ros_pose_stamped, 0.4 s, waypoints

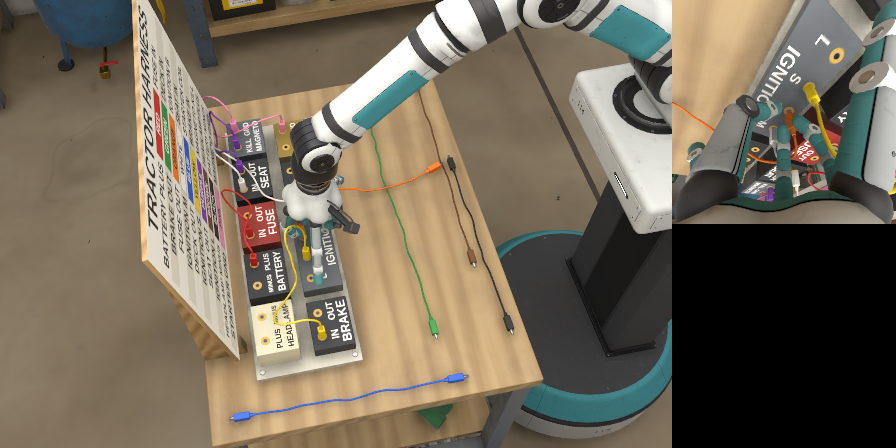R 702 30 73, 11 -4 -99, 93 -34 12, 21, tips 0 -17 147, 112 -36 130, 11 15 147, -11 15 147, -112 -37 130. Base. Camera 731 747 1171, -6 -55 -84, -98 18 -5
pose: {position: {x: 0.7024, y: 0.0300, z: 0.0726}, orientation: {x: 0.818, y: 0.572, z: 0.034, w: 0.048}}
gripper: {position: 0.0205}
thumb: {thumb_x: 0.0000, thumb_y: -0.0174, thumb_z: 0.1467}
index: {index_x: 0.1120, index_y: -0.0362, index_z: 0.1300}
middle: {middle_x: 0.0111, middle_y: 0.0154, middle_z: 0.1471}
ring: {ring_x: -0.0112, ring_y: 0.0147, ring_z: 0.1467}
little: {little_x: -0.1123, little_y: -0.0369, little_z: 0.1295}
base: {forward: 0.0000, left: 0.0000, turn_left: 0.000}

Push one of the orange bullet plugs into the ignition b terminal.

pose: {position: {x: 0.7006, y: 0.0303, z: 0.0716}, orientation: {x: 0.819, y: 0.572, z: 0.027, w: 0.037}}
gripper: {position: 0.0055}
thumb: {thumb_x: 0.0000, thumb_y: -0.0172, thumb_z: 0.1466}
index: {index_x: 0.1133, index_y: -0.0364, index_z: 0.1289}
middle: {middle_x: -0.0058, middle_y: 0.0098, middle_z: 0.1393}
ring: {ring_x: 0.0059, ring_y: 0.0109, ring_z: 0.1398}
little: {little_x: -0.1125, little_y: -0.0370, little_z: 0.1294}
